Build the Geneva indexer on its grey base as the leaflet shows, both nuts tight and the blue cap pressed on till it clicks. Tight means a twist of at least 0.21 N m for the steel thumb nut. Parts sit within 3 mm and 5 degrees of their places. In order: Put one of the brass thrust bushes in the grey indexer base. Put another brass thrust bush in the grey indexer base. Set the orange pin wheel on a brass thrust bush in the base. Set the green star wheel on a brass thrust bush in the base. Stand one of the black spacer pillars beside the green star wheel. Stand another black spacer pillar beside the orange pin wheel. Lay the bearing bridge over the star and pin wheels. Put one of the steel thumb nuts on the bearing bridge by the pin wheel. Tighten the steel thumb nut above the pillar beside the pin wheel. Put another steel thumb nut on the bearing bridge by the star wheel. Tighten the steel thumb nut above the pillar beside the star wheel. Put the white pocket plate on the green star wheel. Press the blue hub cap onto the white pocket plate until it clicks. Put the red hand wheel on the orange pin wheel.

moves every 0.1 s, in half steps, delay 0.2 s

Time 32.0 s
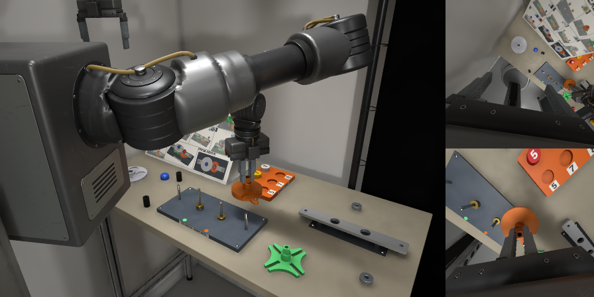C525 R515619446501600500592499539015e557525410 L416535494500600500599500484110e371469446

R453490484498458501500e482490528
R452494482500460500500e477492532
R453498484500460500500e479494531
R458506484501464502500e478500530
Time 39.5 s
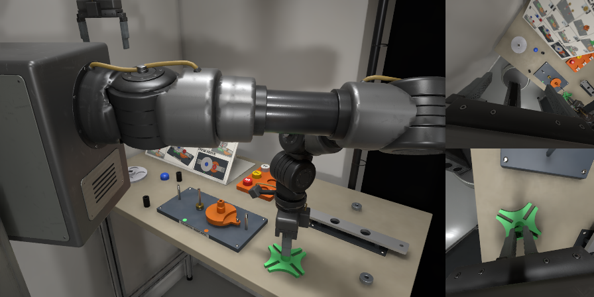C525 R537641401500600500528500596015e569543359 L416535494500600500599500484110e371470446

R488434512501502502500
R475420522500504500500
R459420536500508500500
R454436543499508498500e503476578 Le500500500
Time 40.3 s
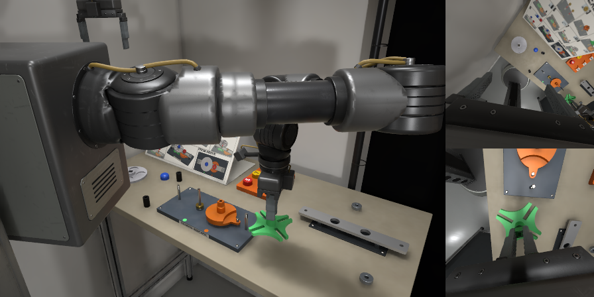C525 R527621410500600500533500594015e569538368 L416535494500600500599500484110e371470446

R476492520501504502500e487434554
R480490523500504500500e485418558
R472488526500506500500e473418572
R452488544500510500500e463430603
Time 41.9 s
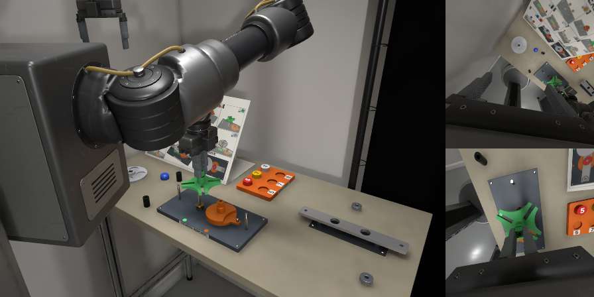C525 R482616450500600499559500581015e534516436 L416535494500600500599500484110e371470446

R498504501
hold
hold
R502506499e496498502
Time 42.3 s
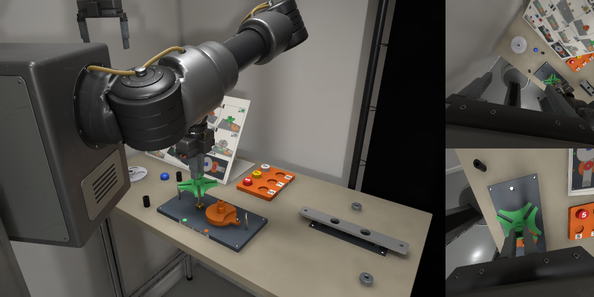C525 R481618452500600501560500580015e532518438 L416535494500600500599500484110e371470446

R504512498500502500500
R504516498
R502518499
R500528500
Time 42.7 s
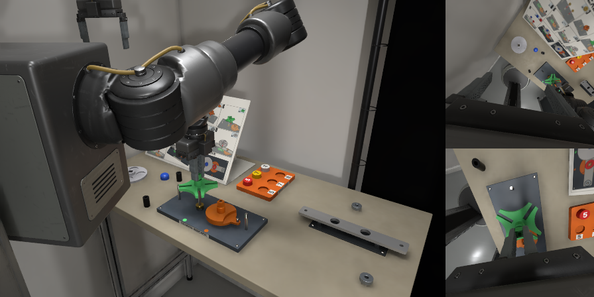C525 R481620451500600500560500580015e531518439 L416535494500600500599500484110e371470446

R500540500
R500546500
R500546500
R500542500
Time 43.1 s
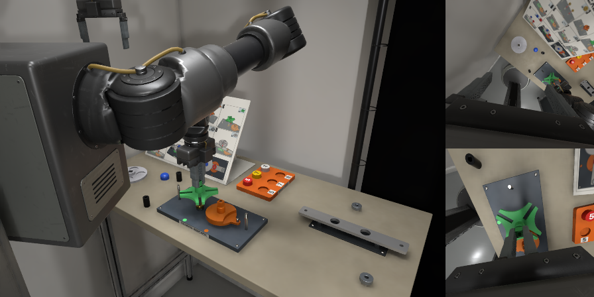C525 R481626451500600500561500580015e531523440 L416535494500600500599500484110e371470446

R500536500
R500522500
hold
hold
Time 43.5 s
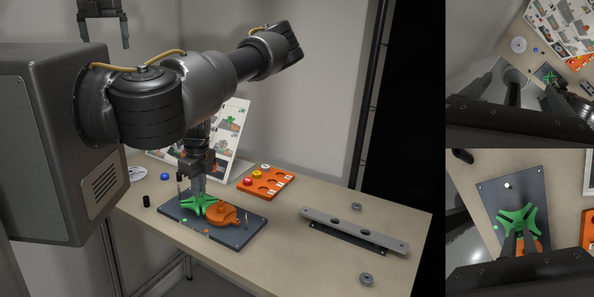C525 R481634451500600500561500580015e531530441 L416535494500600500599500484110e371470446

R500500500500500500516
hold
hold
hold
R499498498
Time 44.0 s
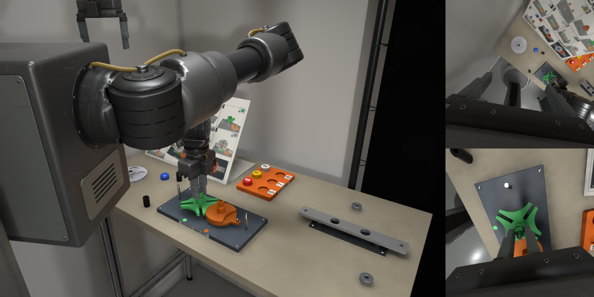C525 R481634451500600500561500580028e531531442 L416535494500600500599500484110e371470446

R499486498
R496470502
R485452505
R466446507500500500509e471450513
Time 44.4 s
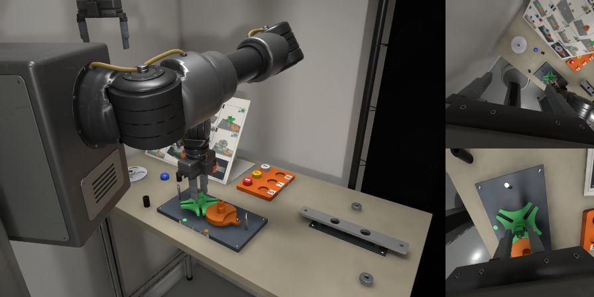C525 R481634451500600500561500580031e531530441 L416535494500600500599500484110e371470446

R436462514
R410488519
R396510523
R395520526
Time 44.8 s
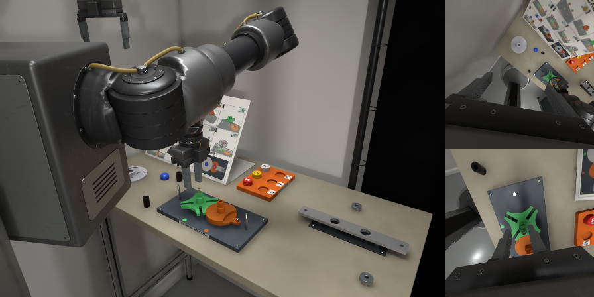C525 R475625453500600501561499580040e526522444 L416534494500600500599500484110e371469447

R398524522
R400526521500498500500e401524539
R412528518e406524530
R424532517
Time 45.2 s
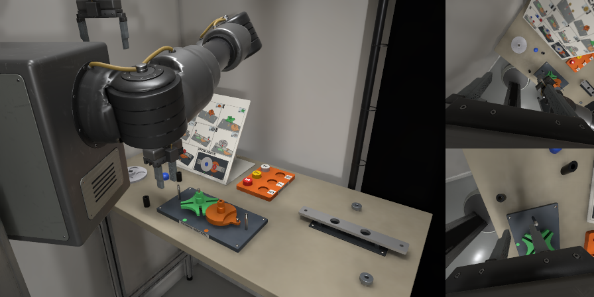C525 R455628458500600500561500580040e506526454 L416535494500600500599500484110e371470447

R450532512
R472528506
R492516502
hold
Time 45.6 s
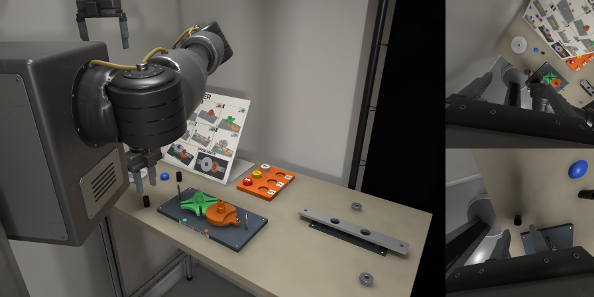C525 R440634461501600500560500580040e491532459 L416535494500600500599500484110e371469447

hold
R500500500
R498500501
R500506500
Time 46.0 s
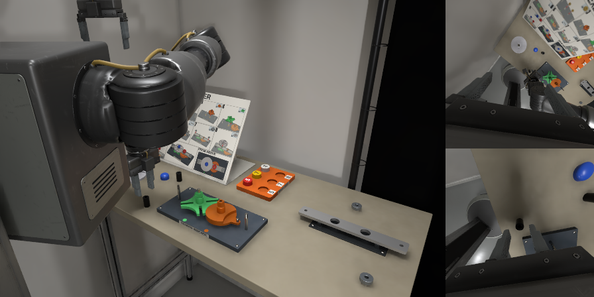C525 R439636461500600500560500580040e489533460 L416535494500600500599500484110e371469447

R500516500
R502528499
R500538500
R500540500
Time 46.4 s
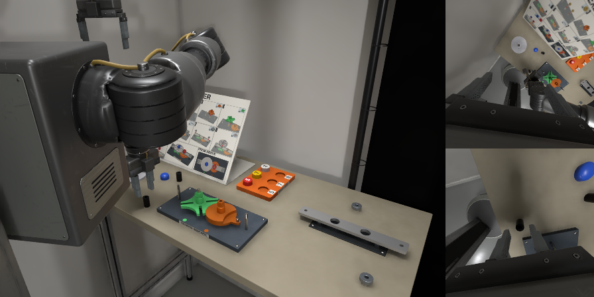C525 R439637461500600500560500580040e489535460 L416535494500600500599500484110e371469447

R500532500
R500520500
R500510500
hold
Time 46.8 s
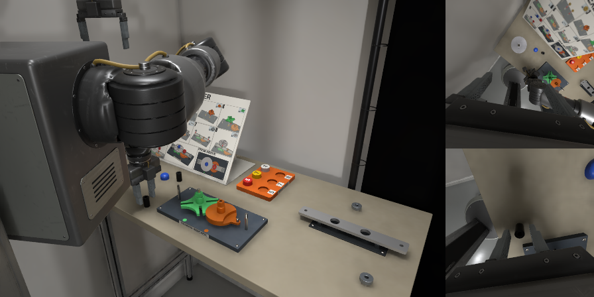C525 R439644461500600500560500580040e489540460 L416535494500600500599500484110e371469447

hold
R499500498500500500460
hold
hold
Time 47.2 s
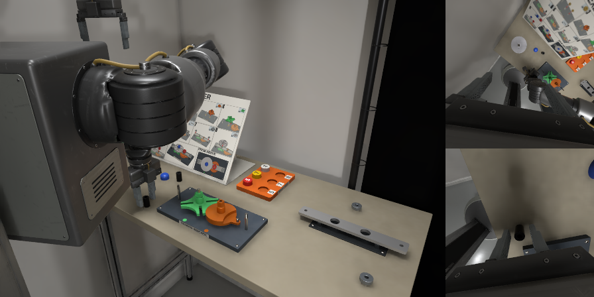C525 R439646461500600500560500580040e488542460 L416535494500600500599500484110e371469447

hold
hold
hold
R503492501
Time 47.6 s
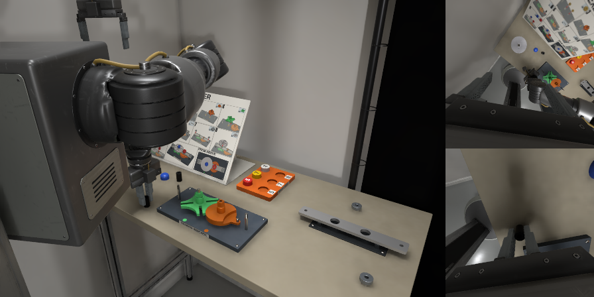C525 R439646461500600500560500580019e488542460 L416535494500600500599500484110e371469447

R505478502
R517458503
R535442504
R558432507
R577430509e577434476
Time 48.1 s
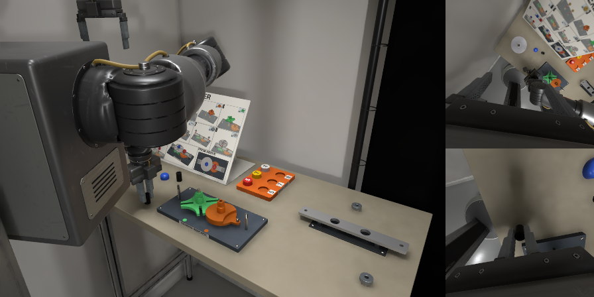C525 R440642461500600500560499580019e490538460 L416535494500600500599500484110e371469447

R586440511e583440469
R586454509e577454467
R570474508
R546496505
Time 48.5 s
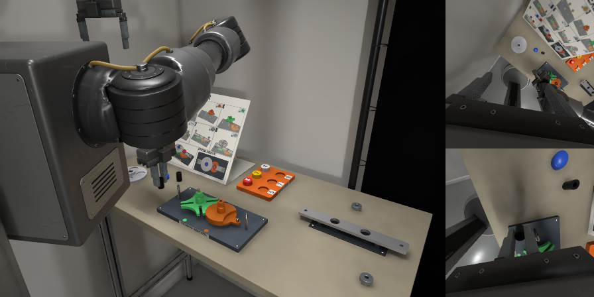C525 R453629463500600501560499580019e504527455 L416535494500600500599500484110e371469447

R523508503
R510508502
hold
hold
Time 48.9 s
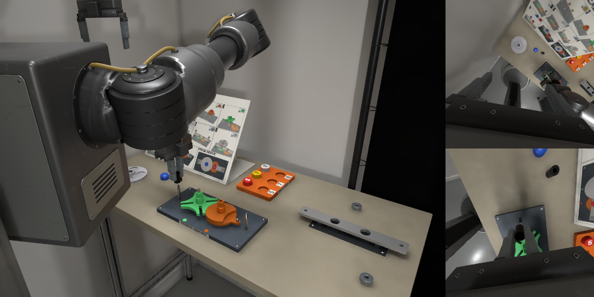C525 R464627464500600500560500580019e513524451 L416535494500600500599500484110e371470447

hold
R497506499
R496512500
R496516500
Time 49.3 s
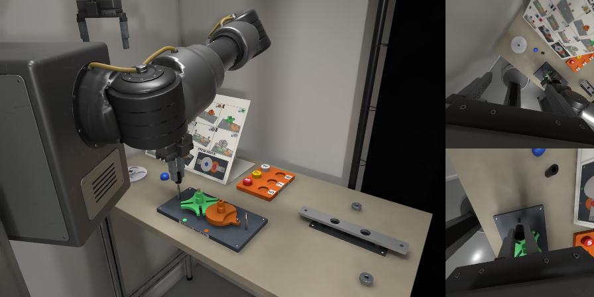C525 R464627464500600500560500580019e514524451 L416535494500600500599500484110e371470447

R497518499
R499528498
R499538498
R500544500
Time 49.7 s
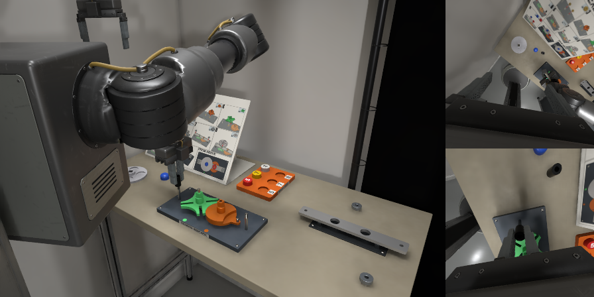C525 R464630464501600500560499580019e513527452 L416535494500600500599500484110e371470447

R500544500
R498542501
R497534499
R498520501
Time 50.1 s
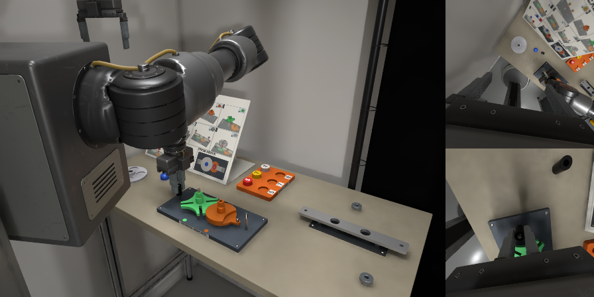C525 R464639464500600501560500580019e512533453 L416535494500600500599500484110e371470447

hold
R498502501
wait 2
R497500499500500500517
hold
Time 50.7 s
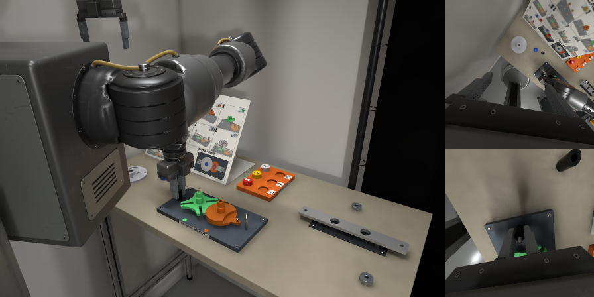C525 R464642464500600500560500580019e512537453 L416535494500600500599500484110e371470447

hold
R500500500
R502490499
R502474499
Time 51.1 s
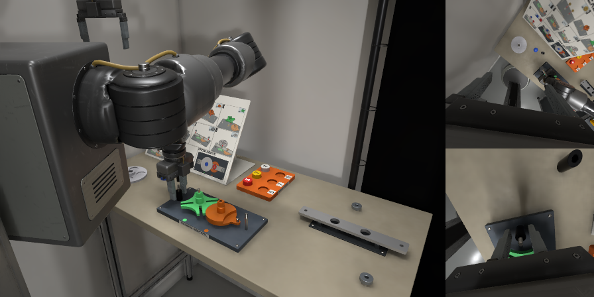C525 R464642464500600500560500580036e511537453 L416535494500600500599500484110e371470447

R500450504e503456497
R498426510e506438493
R493426534500500500504e494440496
R489450569e476460504
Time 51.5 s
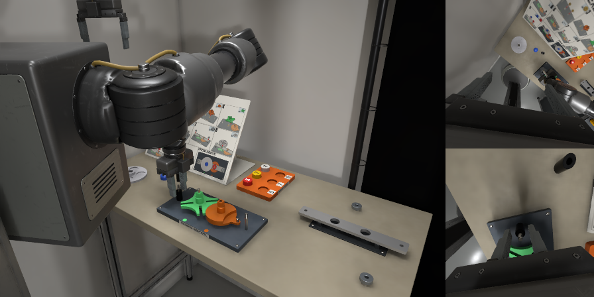C525 R464638464500600500560500580036e512533453 L416535494500600500599500484110e371470447

R487484601
R485508617
R485522612
R487530601500500500500
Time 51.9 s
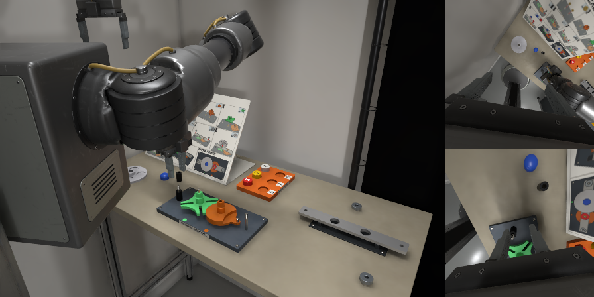C525 R462627476500600501560499580040e508525454 L416534494500600500599500484110e371470446

R490532575
R493534547
R497526523
R500514509
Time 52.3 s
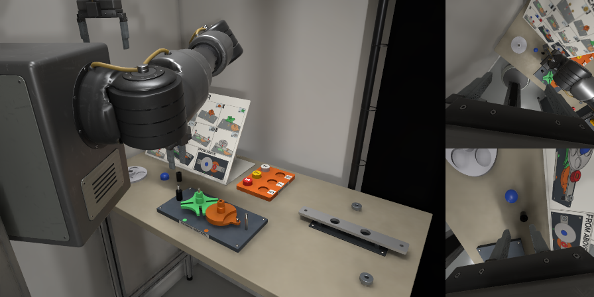C525 R460632496500600499560501580040e496531458 L416535494500600500599500484110e371470446

R501504502
hold
hold
hold
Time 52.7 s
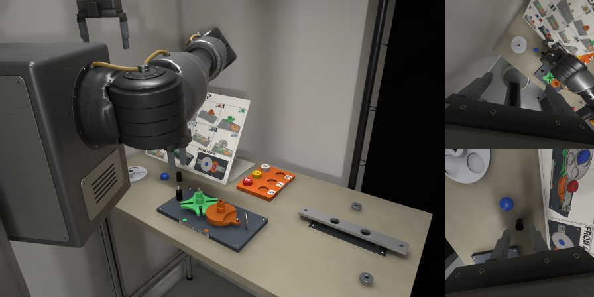C525 R459636499500600500560500580040e493534459 L416535494500600500599500484110e371470446

hold
R501500497
hold
R502500499
hold
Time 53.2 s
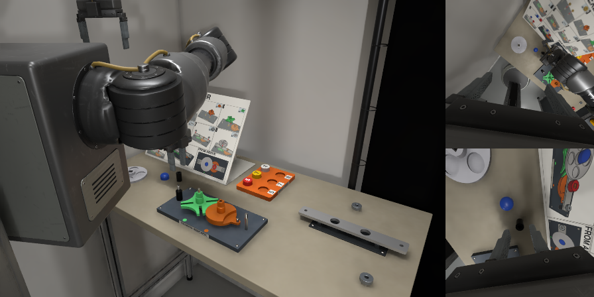C525 R459636499500600500560500580040e494534459 L416535494500600500599500484110e371470446

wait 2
R499510498
R499522498
R499536498
R500540500
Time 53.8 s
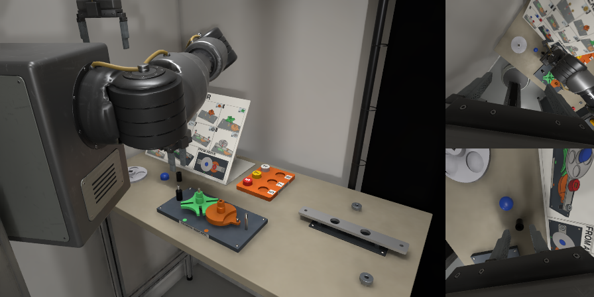C525 R459637499500600500560500580040e494535459 L416535494500600500599500484110e371470446

R500536500
R500528500
R500514500
hold
